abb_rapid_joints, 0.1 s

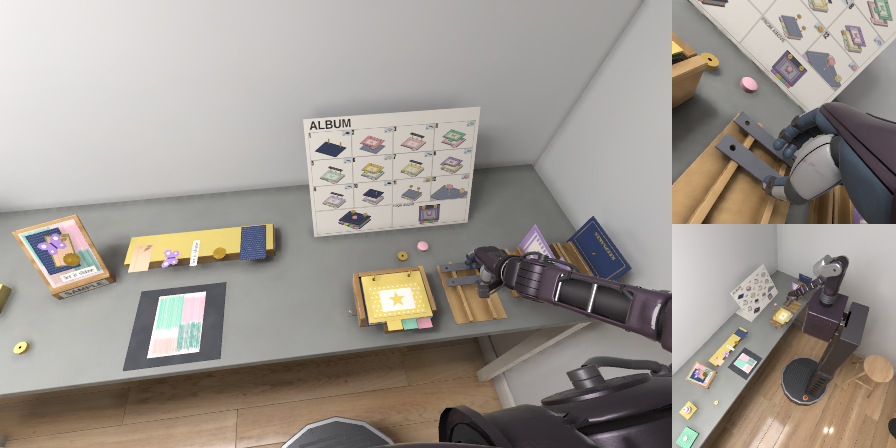R joints 5 70 -49 87 11 -19 72, 389 -417 891, 4 -1 -100, 99 -13 4, 27, tips 13 19 104, 20 59 105, 5 59 105, -9 33 55, -18 32 50. Torso joints 864. Base. Camera 121 -21 1576, 57 -14 -81, -24 -97 0
MoveAbsJ [4.7,69.6,-49.2,87.4,10.7,-19.3,71.9], vmax, fine, tool0;
g_MoveTo 27.2;
Set_thumb [12.5,19.4,104.0];
Set_index [20.2,59.1,105.2];
Set_middle [5.2,59.3,105.3];
Set_ring [-8.5,33.3,55.3];
Set_little [-18.2,32.3,49.8];
Set_torso [864.4];
Set_base [0.0,0.0,0.0];

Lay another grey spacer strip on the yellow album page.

MoveAbsJ [4.7,69.3,-49.1,87.0,10.5,-19.2,72.0], vmax, fine, tool0;
g_MoveTo 27.1;
Set_thumb [12.5,19.8,104.1];
Set_index [20.0,58.7,105.2];
Set_middle [5.2,58.9,105.3];
Set_ring [-8.6,33.4,54.9];
Set_little [-18.0,32.5,49.6];
